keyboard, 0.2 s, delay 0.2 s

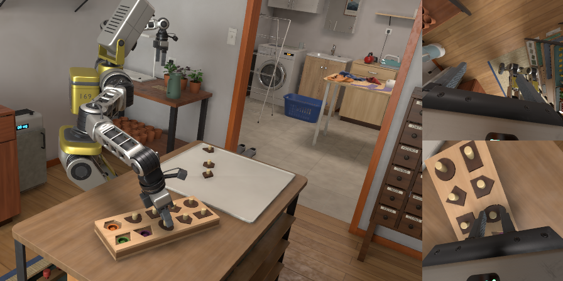R -49 632 943, 34 93 18, 47 0 -88, 30. L -238 401 2145, 0 100 0, 37 0 -93, 110. Base. Camera 690, 5 36 93, 99 -13 0

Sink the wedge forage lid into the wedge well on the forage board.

R> d1 r13 w4
